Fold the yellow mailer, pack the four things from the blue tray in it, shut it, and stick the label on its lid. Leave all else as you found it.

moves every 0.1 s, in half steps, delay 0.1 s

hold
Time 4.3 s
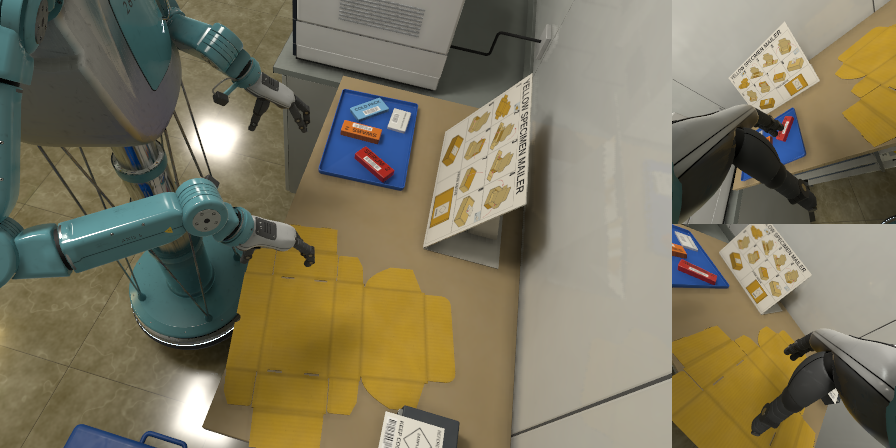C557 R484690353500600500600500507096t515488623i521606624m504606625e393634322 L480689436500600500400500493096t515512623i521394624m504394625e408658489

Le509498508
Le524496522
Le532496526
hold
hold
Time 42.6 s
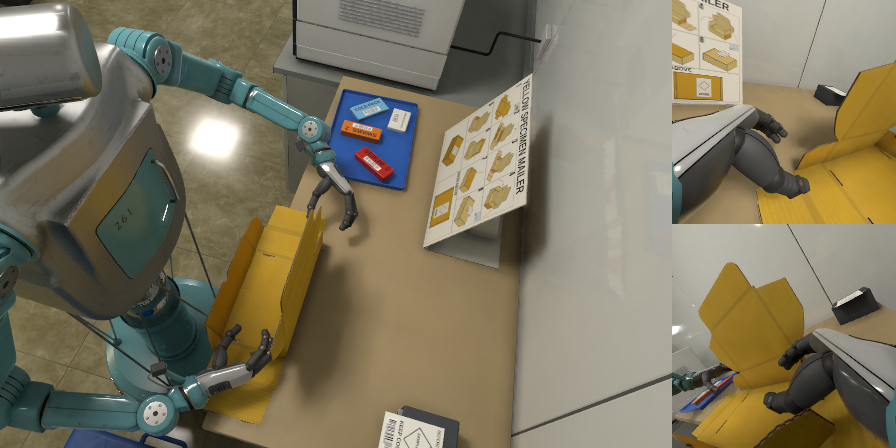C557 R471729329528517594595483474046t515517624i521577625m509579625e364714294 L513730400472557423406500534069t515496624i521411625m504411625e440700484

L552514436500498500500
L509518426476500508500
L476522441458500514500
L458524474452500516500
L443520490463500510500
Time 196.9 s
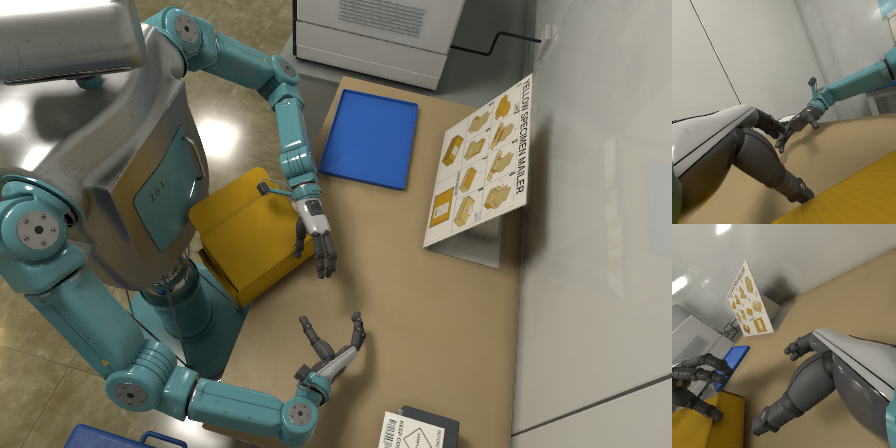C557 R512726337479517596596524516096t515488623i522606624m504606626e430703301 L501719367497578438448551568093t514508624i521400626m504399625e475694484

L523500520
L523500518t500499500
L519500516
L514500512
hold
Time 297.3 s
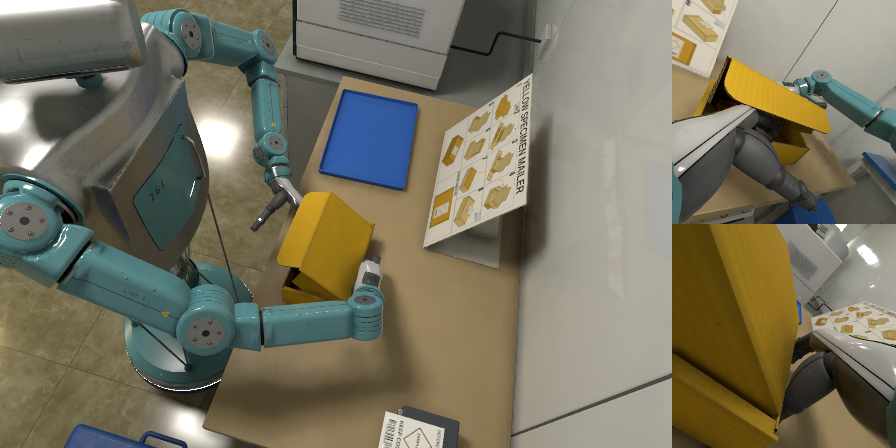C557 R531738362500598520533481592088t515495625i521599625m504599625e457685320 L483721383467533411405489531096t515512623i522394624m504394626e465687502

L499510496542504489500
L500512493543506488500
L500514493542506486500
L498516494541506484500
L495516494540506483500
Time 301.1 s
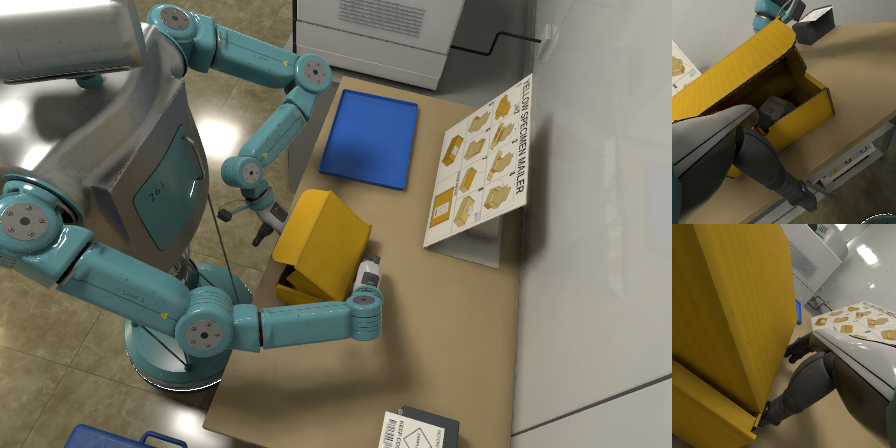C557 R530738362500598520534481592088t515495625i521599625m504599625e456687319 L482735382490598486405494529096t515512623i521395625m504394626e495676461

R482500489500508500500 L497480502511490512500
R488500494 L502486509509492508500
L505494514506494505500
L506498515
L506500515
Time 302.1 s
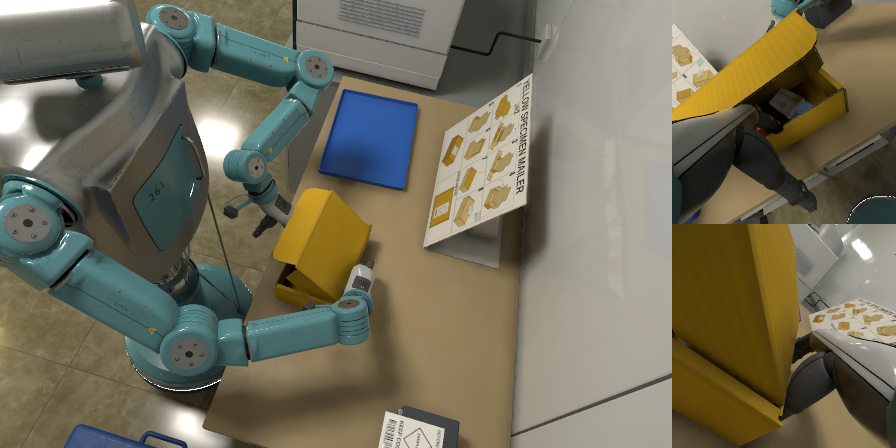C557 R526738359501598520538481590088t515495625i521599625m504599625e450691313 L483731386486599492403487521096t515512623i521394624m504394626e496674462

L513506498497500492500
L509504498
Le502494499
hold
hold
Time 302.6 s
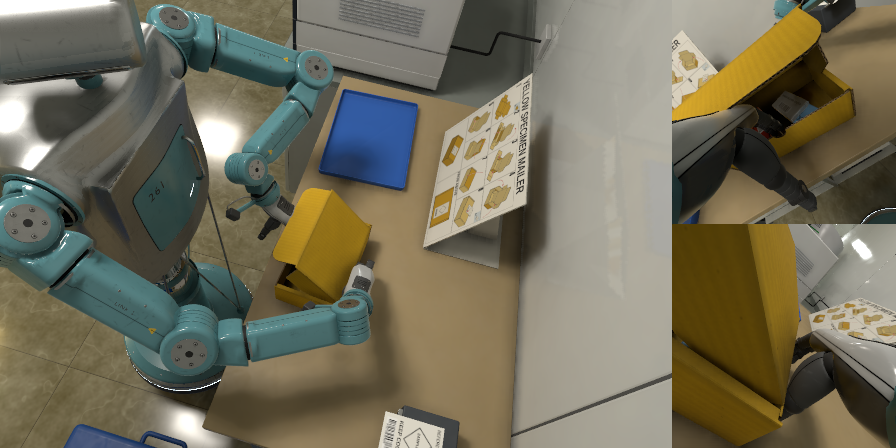C557 R526738359501598520538481590088t515495625i521599625m504599625e450691313 L486732386490599491402492521096t515512623i521394624m504394626e496673462

hold
hold
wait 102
L491496492506502505500
L482494483512502513500
L480498480513502520500
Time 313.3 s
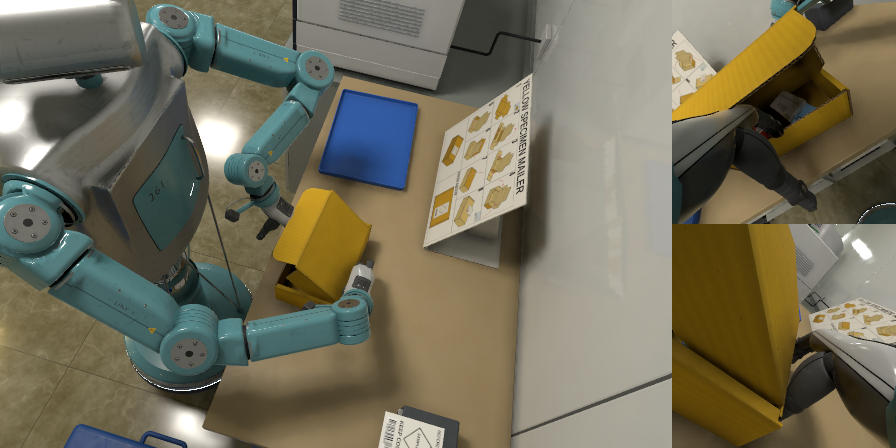C557 R526738359501598520538481590088t515495625i521599625m504599625e450691313 L484732384486599495403487521096t515512623i521394624m504394626e497673458

L481502484510500523500
L487510492506500518500
L494516499504500512500
L502514506
L505506514
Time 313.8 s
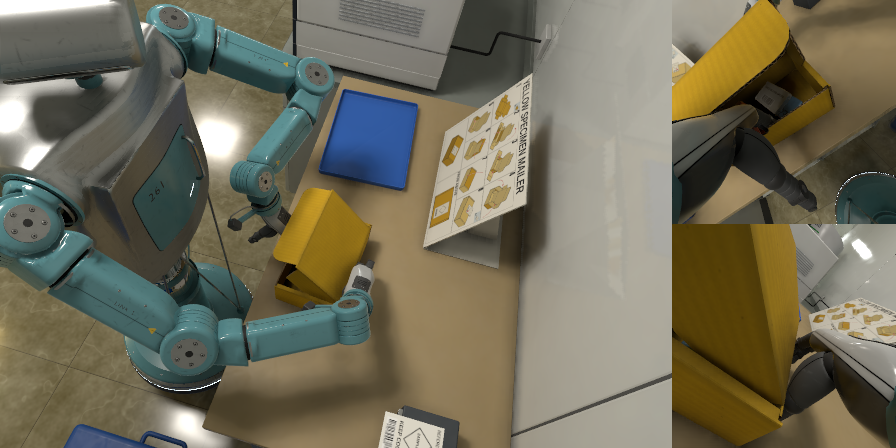C557 R526738359501598520538481590088t515495625i521599625m504599625e450691313 L481734383472596501406472520096t515512623i521394624m504394626e496674456

L506502518499500498500
L507502520498500497500
L506502515498502494500
L506504511498504491500
L505504506498504487500e502496503
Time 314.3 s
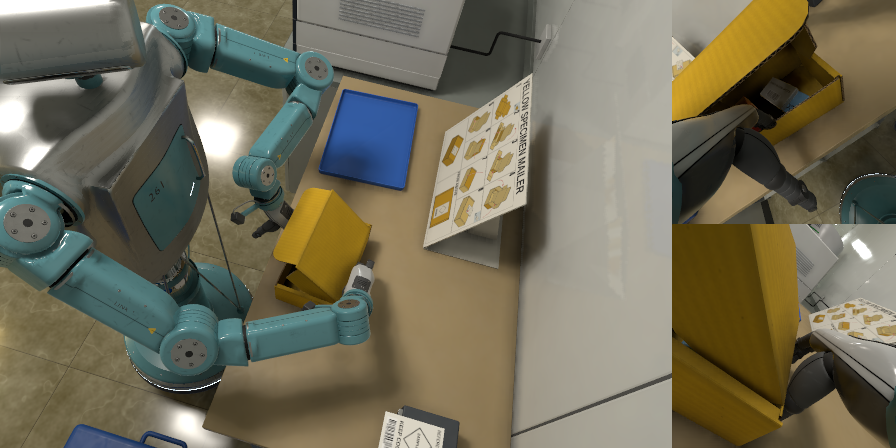C557 R526738359501598520538481590088t515495625i521599625m504599625e450691313 L482735387475597500405476521096t515512623i521394624m505394626e496674461

L506506505498502487500m499499499
L508506501496502488500
L507506500497502490500
L504504499500502493500
Lm500499500
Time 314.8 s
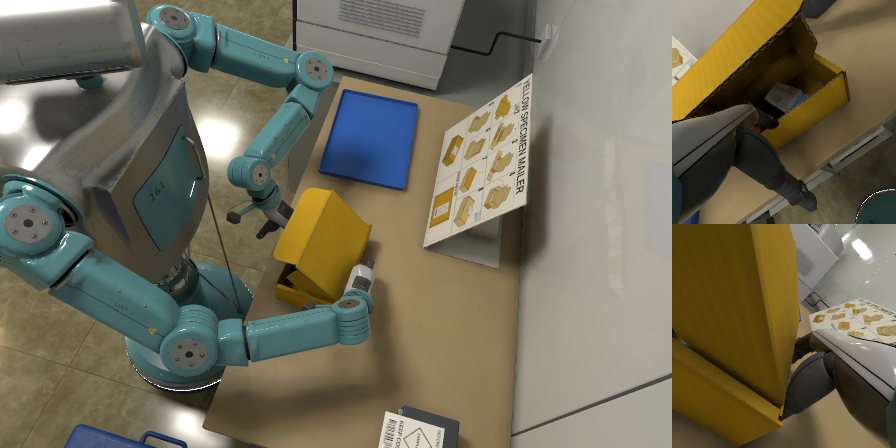C557 R526738359501598520538481590088t515495625i521599625m504599625e450691313 L484736388486599498404487524096t515512623i521394624m504394625e496674462

hold
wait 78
L497496492500500503500
L491488484495500504500
L491478484476504505500
L494474492457506510500
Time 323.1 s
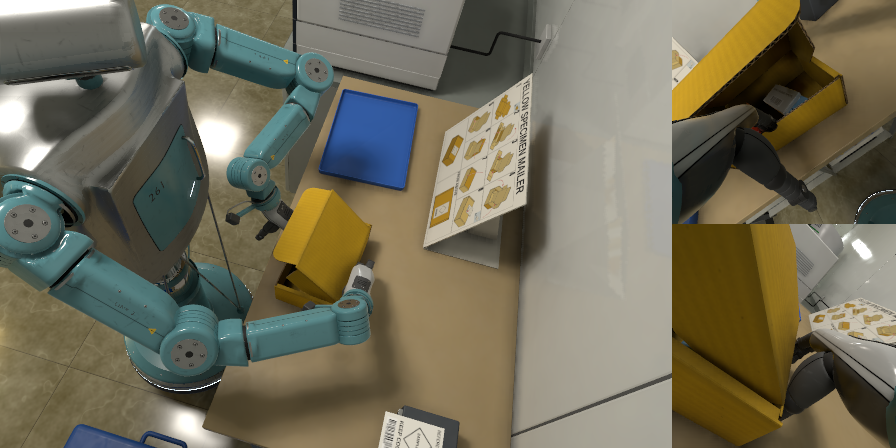C557 R526738359501598520538481590088t515495625i521599625m504599625e450691313 L483734385485599495404486525096t515512623i521394624m504393625e496674463

L500474500447504512500e475500604
L501474504444502515500e463500608
L499476506445500516500e455504604
L499480506446498518500e450508593
L500484507446496521500
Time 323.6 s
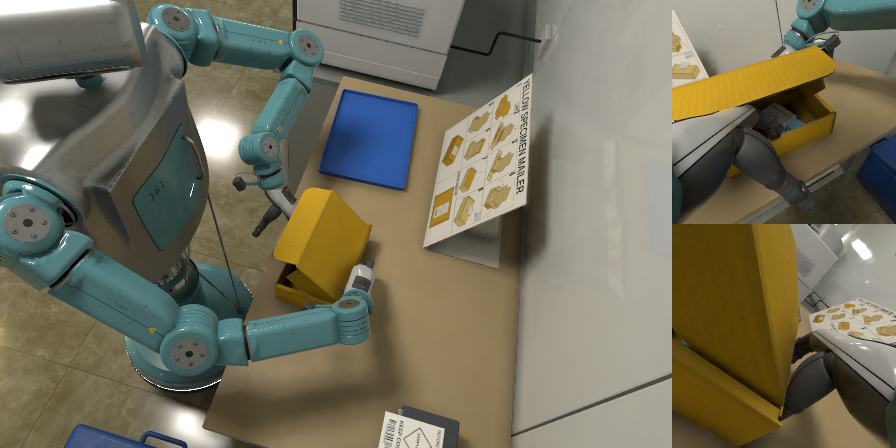C557 R526738359501598520538481590088t515495625i521599625m504599625e450691313 L482728384474585455406489533096t515512623i521394624m504393625e488675484

L500484507446496521500
L499482508447496520500
L497482510447494520500
L494488509452494516500m500501500
L492496509457496512500
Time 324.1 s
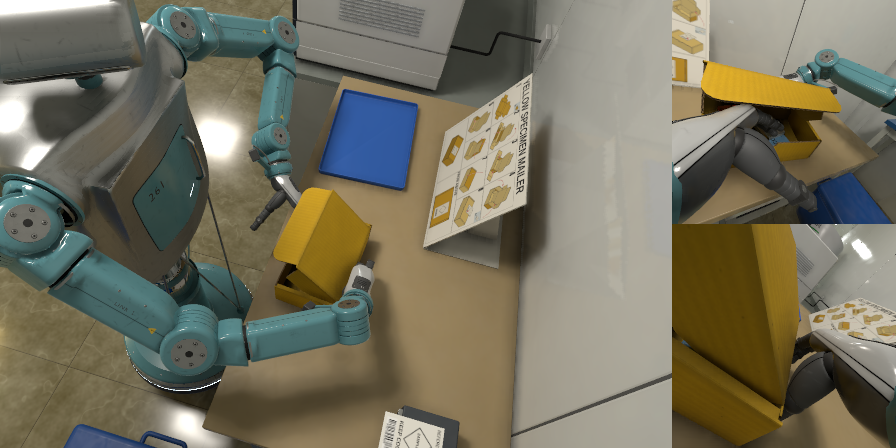C557 R526738359501598520538481590088t515495625i521599625m504599625e450691313 L482721384464548420407489535096t515512623i521394624m504393625e472681502

L486502508459498508500
L477510512465498504500
L469514516470498500500
L458514521474498499500
L439512528485502494500
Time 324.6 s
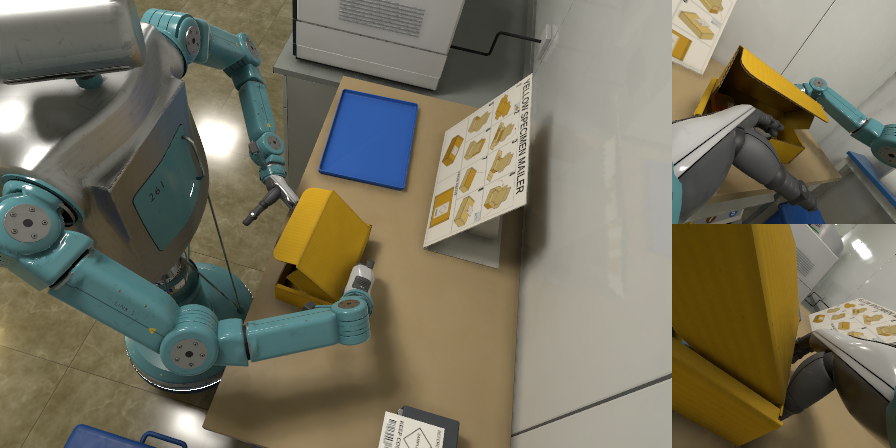C557 R526738359501598520538481590088t515495625i521599625m504599625e450691313 L477721387463516408407496536096t515512623i521394624m504394625e446697505

L436502528500508483500
L461484514514514472500
L487472502524518465500
L497466500525518466500
L499464498523516470500
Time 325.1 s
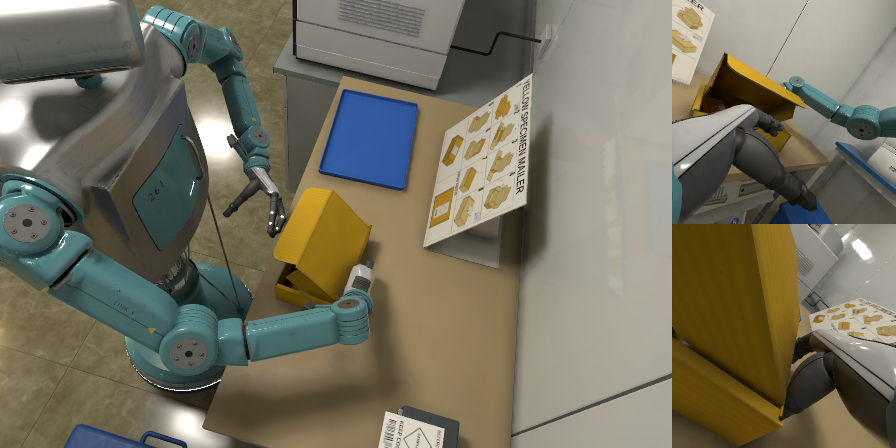C557 R526738359501598520538481590088t515495625i521599625m504599625e450691313 L465719392458530414413514547096t515512623i521394624m504394625e445690511

L500462497520514467500
L506462495520512457500
L513460490518510451500
L518460484519510448500
L522466476519508448500
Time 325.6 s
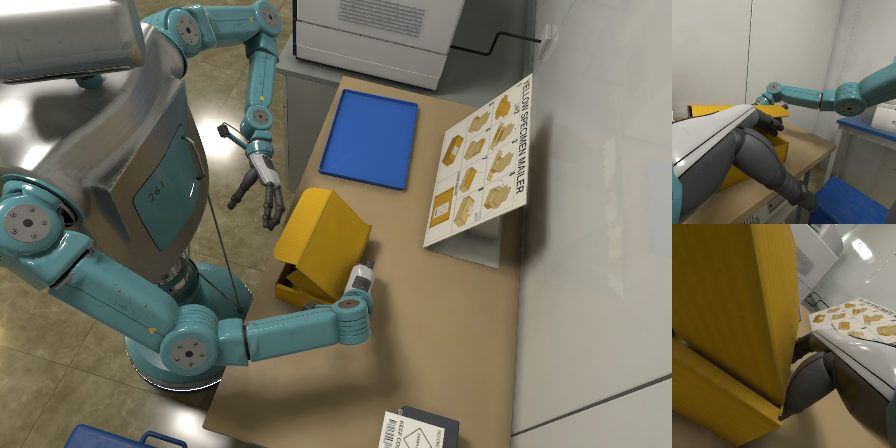C557 R526738359501598520538481590088t515495625i521599625m504599625e450691313 L466710391465557426426531559096t515512623i521394624m504394625e464675511

L528476471514508449500
L533486468507506450500
L537496462497500452500
L542504456489496456500
L546510448485496456500
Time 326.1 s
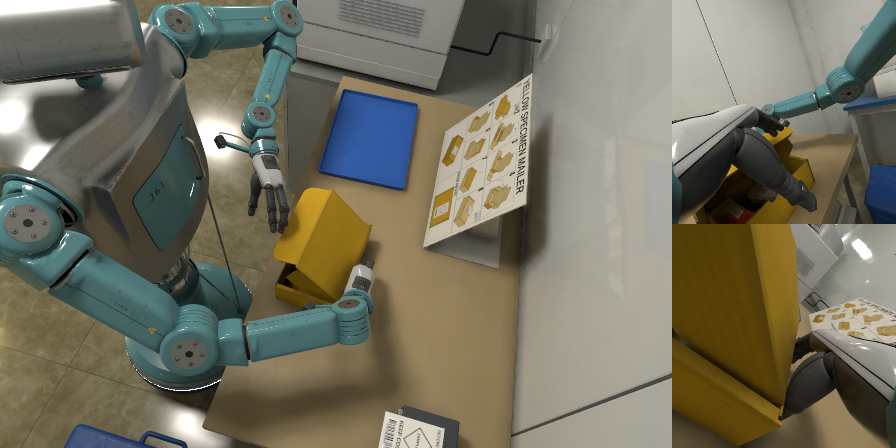C557 R526738359501598520538481590088t515495625i521599625m504599625e450691313 L475706383493574433449555566096t515512623i521394624m504394625e477672503

L541512454488496464500
L522506476494498482500
hold
hold
hold
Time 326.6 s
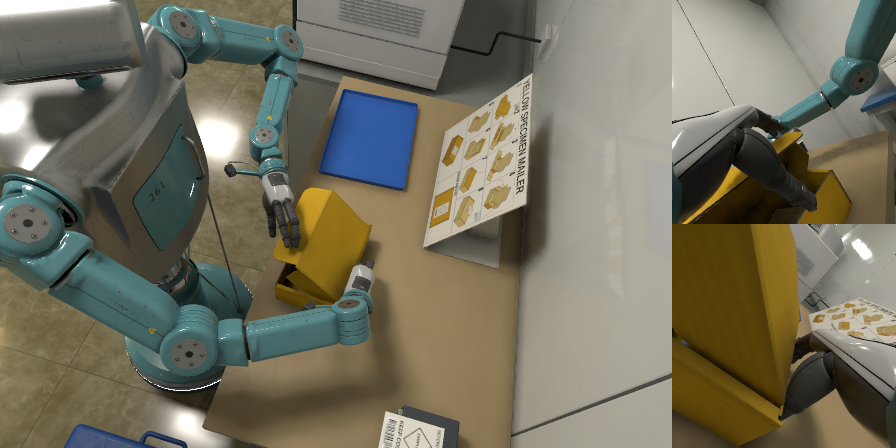C557 R526738359501598520538481590088t515495625i521599625m504599625e450691313 L484707375512568428463571560096t515512623i521394624m504394625e477682496

hold
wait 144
L502510499t500495501i500505501m500505500
L505518496505500504500t500491503i500506502m500503501
L510518490518500511500t500496501i500503501m500503500
L514518482530500517500m500502500
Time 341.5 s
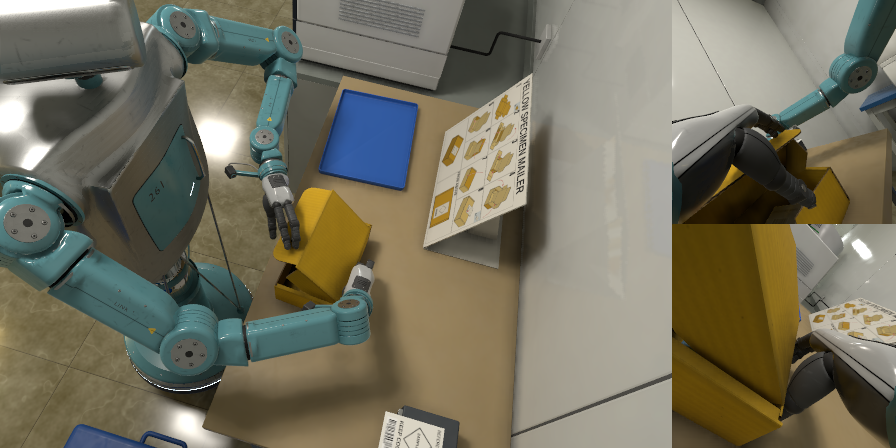C557 R526738359501598520538481590088t515495625i521599625m504599625e450691313 L485710374511570430461568562094t515507624i521399626m504397625e480680494

L517518482530500517500
L526524488524498512500
Rt504500500 L534526492509496506500
Rt507499500 L542528493498494497500m493493502
Rt509499500 L550530493500492497500m492491502
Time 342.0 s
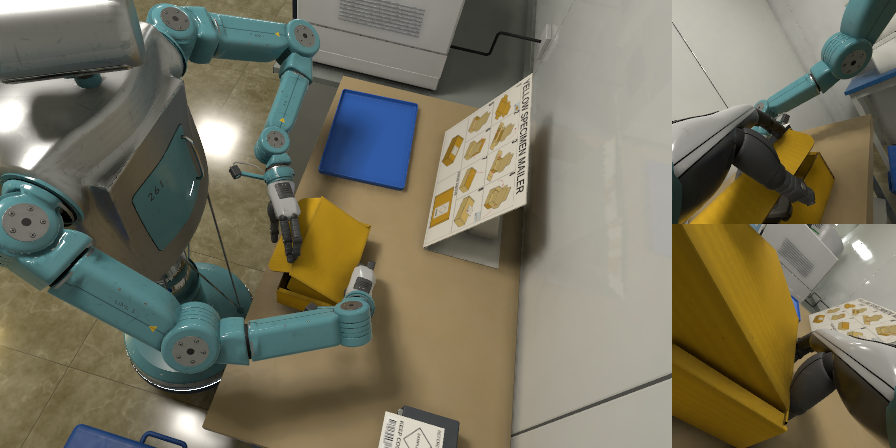C557 R527738359500598521537481591087t508496624i520599625m504599625e452689314 L486712371502580440459556572088t515507624i522400626m511407623e486675489

Rt511498500i501499501 L554532489510488500500m490489502
Rt513497500i502500501 L560532483522482499500m487488502
L565536484532474496500m485487503
R502502499500500500500i503500500 L502502499498500501500t500498500i497502499m483489504
Rt519498502 Lt499497500i497502500m479489505
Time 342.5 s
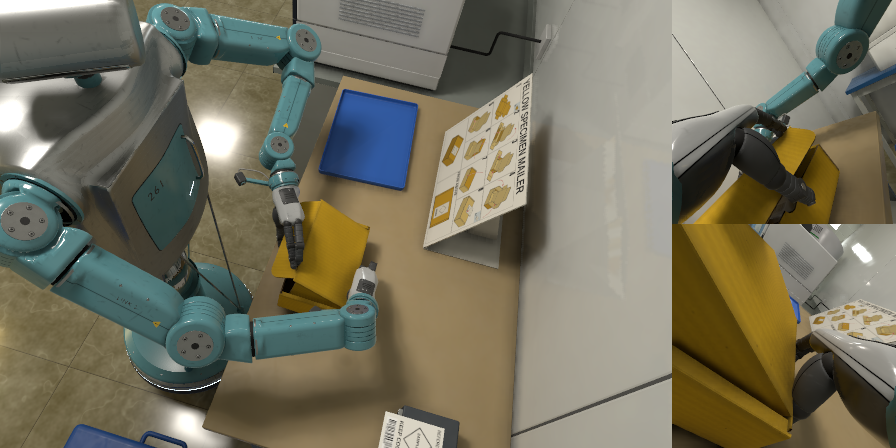C557 R528738358499597522535479591087t503496623i520599626m504599625e454688315 L489712368508581442463556574090t516507624i525399626m515405622e489673484

Rt518499501 L504514502i498502500m482495503
Rt514500501i500500499 Lt499499500m487501502
Rt512501500i499500500 Lm490504501
Rt507502500 Lt499494501i499503500m506501499
Rt504502500 Lt499486502i498508502m510504500
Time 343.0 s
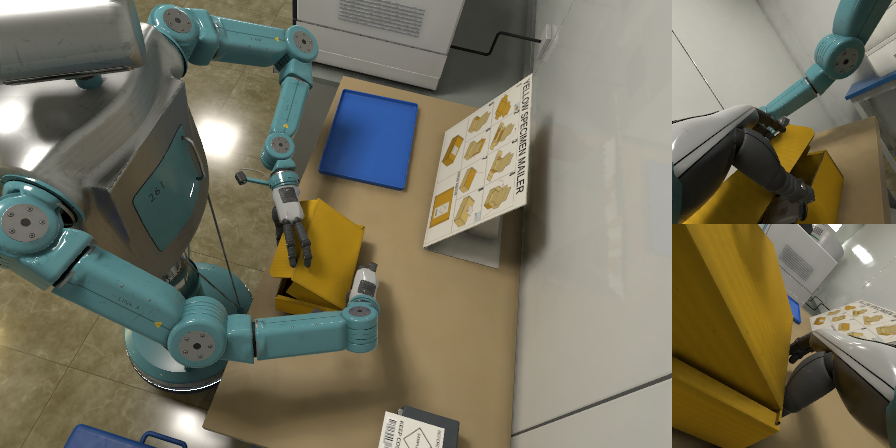C557 R528738357498597523535479591090t521493625i522598625m504599625e454687315 L488712369505578438464560572093t516506624i523400625m493394627e486676487

Rt503502500 Lt500478502i498514503m509506500
R498502501499502498500t502502500 L501502502t500479501i498515502
R493504500495494496500t501502501 L491492504t499493501i498507502m502503500
R489506498494490495500 L485486504501496504500t498512499i499495499m501497499
R493504498495494496500t500503501 L490490503495488516500t498522497i500487497m501494499
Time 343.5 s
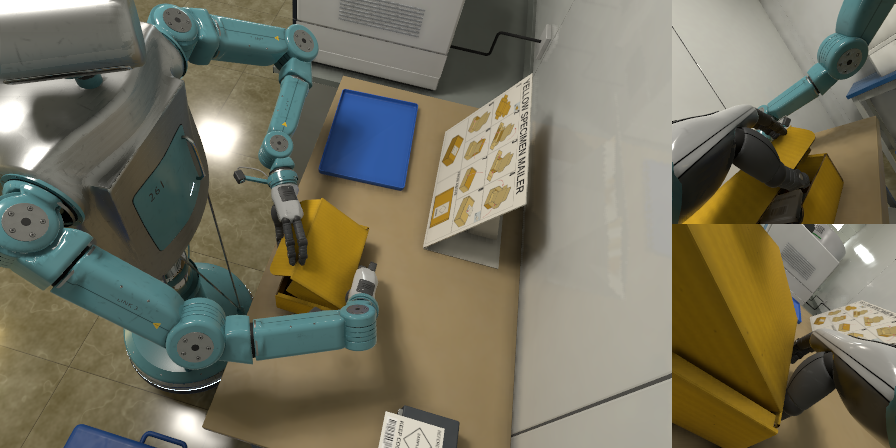C557 R527738358500598521533481592089t520494624i521598626m504599625e453688315 L487711369505578438462559571071t517490626i521407627m503400626e487675488

Rt498502500 L498496504486478528500t499521497
R500500500t495500500 L505500506481474532500t500512497
Rt495499499 L512504506481472532500e469540508
Ri500500499 L518506504484474529500
L520508500490480527500
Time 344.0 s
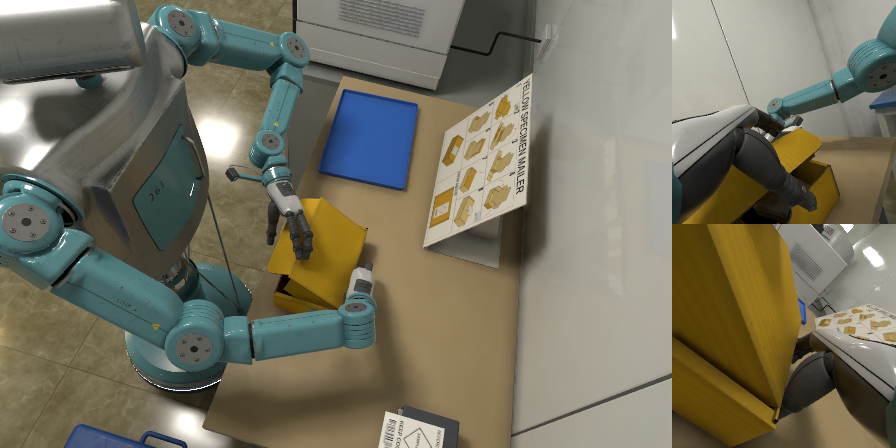C557 R527738357501598518530482594088t517496625i521598626m504599625e453688314 L487710370500571430437555555096t515512623i521394624m504394625e480683490

Rt499499500 L519516498501488524500
L515518496506496518500
Ri500501500 L508512497504500509500
hold
hold
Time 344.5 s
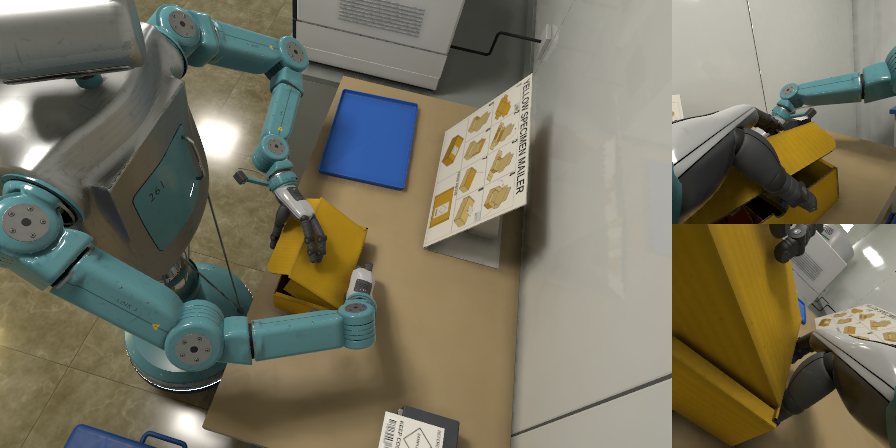C557 R527739357501598518530482594089t515495625i521598625m504599625e453688314 L491713370494570428423542547096t515512623i521394624m504394625e480685488

L500498500500500500500
hold
Ri500499501 L500500500
hold
hold
hold
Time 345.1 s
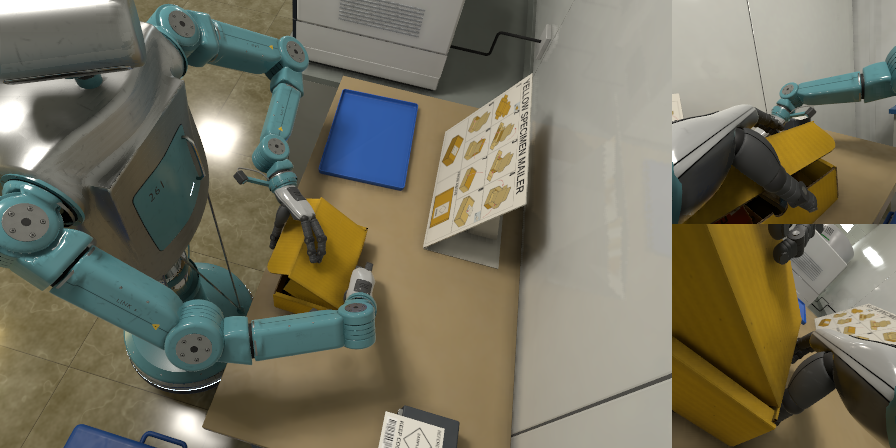C557 R527738357501598518530482594089t515495625i521598626m504599625e453688314 L491713370494570428422542547096t515512623i521394624m504394625e481685488

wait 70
R500500500500502500500 L500500500500502500500t500495502i500505502m500503500
R496498498503504500500 L499504498501510494500t500493502m500501500
R492498496504506502500 L496508498503520490500t500496501i500504501
R493498498504506502500 L499510496506518488500t500497501i500501500
L502508493506512488500t500493501i500503500m500502500
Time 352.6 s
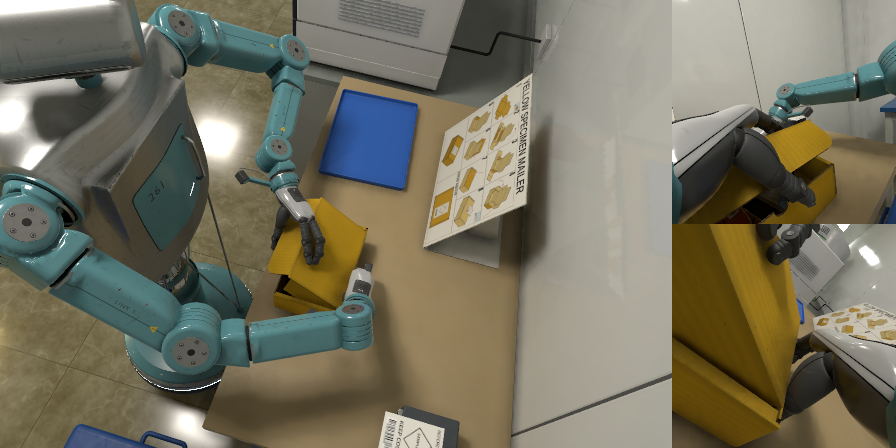C557 R526738357501598520533481593088t515495625i521598626m504599625e451690313 L491714370491570430428544553095t516507624i521399626m504395625e481683489

R499500498i500501499 L504508492507508490500t499487503i499506502m500504501
L504508492507506490500t499485503i499509503m500505501
L504510489507506490500t498490502m500505501
L504510489507506490500t498491501i500512503m500507501
Rt501501500i501501500 L507508490509506488500t498485501i500515503m500507500
